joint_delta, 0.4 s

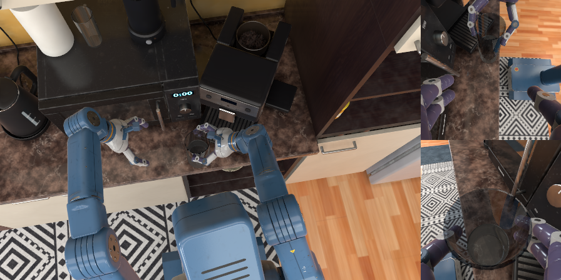R joints 156 -15 109 83 -56 -35, 562 9 151, 26 72 -64, 96 -29 6, 70, tips 0 -48 146, 12 40 146, -12 39 146. L joints 158 9 80 22 -81 -8, 556 171 263, -2 -50 -87, -100 2 1, 100, tips 0 59 146, 12 -58 146, -12 -58 147. Torso joints 671. Camera 169 38 1406, 30 -5 -95, -16 -99 0

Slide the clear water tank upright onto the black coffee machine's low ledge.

R507502499493499508484t500528495i500477496m500478496 L501500501500500500501t500500500i500500500m500500500
